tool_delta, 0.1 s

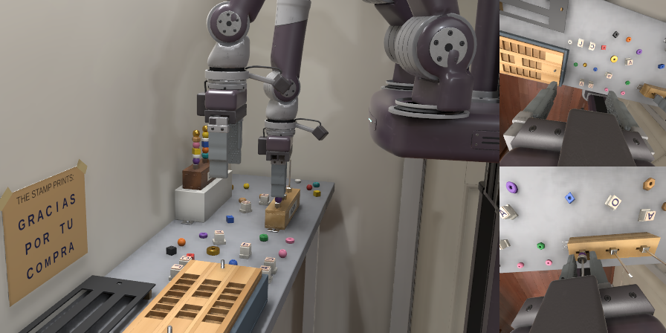R 71 343 1233, 0 100 0, 14 0 99, 27. L -34 218 940, 0 100 0, 18 0 98, 94. Base. Camera 424, 1 23 97, 100 -2 0

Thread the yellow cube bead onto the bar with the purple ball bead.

R500500478500500500500 L500500500 B500500500
